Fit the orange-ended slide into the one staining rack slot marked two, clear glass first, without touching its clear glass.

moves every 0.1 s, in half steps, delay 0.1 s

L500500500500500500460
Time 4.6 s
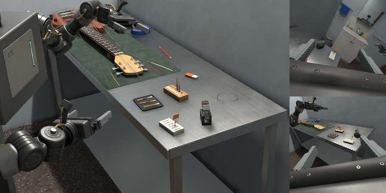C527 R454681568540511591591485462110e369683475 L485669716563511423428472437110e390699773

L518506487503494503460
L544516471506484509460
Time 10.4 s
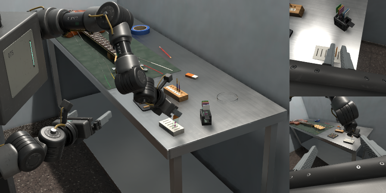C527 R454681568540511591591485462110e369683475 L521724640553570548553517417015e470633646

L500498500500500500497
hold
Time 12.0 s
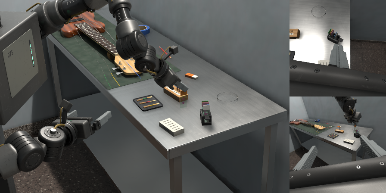C527 R453680568540511591591485462110e369683475 L530700644564571529532510406000e470611666

L554508534489534497500e531532633
L539510525491528496500e521534610
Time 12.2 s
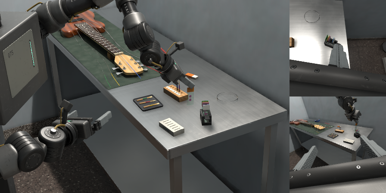C527 R454681568540511591591485462110e369683475 L537700648567571519521506402000e474613680

L527510518493522498500e511530588
L517506510496516499500e506522558
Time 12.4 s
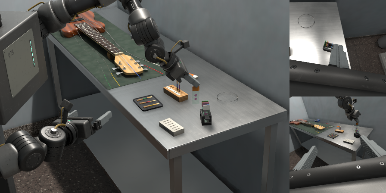C527 R454681568540511591591485462110e369683475 L541701650570571509511503401000e477616691

hold
hold
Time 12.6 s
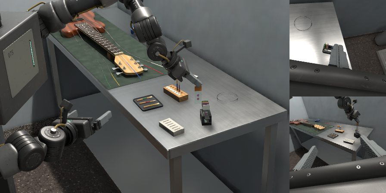C527 R454681568540511591591485462110e369683475 L543702652570571504505501400000e477618697

hold
hold
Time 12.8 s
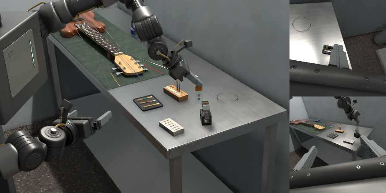C527 R454681568540511591591485462110e369683475 L543702652570571503504501400000e477619698

hold
hold
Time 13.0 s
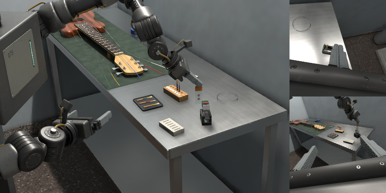C527 R454681568540511591591485462110e369683475 L543702652570571503504501400000e477619698

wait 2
L500500500
L501500504
L512502524500500498500e502516533
L524502548e502526559
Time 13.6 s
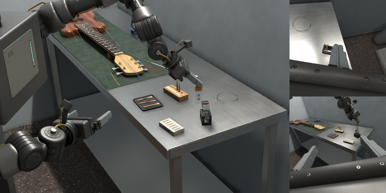C527 R454681568540511591591485462110e369683475 L543702652570571503504501400000e477619698

L530506556
L530510548498502500500e500524549
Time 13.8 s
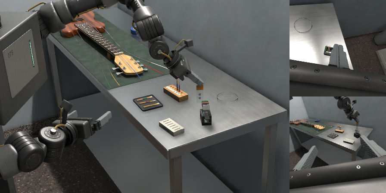C527 R454681568540511591591485462110e369683475 L545702656571570503504501400000e478621703

L523520525e504536534
L516528508e508540517
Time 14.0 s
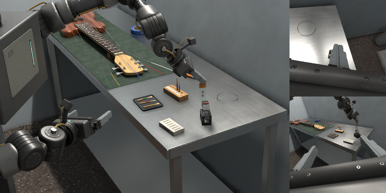C527 R454681568540511591591485462110e369683475 L548703661571571503504500400000e478623708

L508536500
L504538499
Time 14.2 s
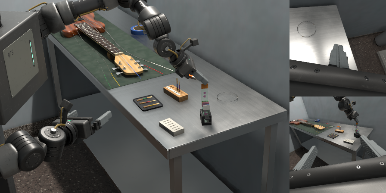C527 R454681568540511591591485462110e369683475 L550706662571571502503500400000e478627711

L498534500
L498528500
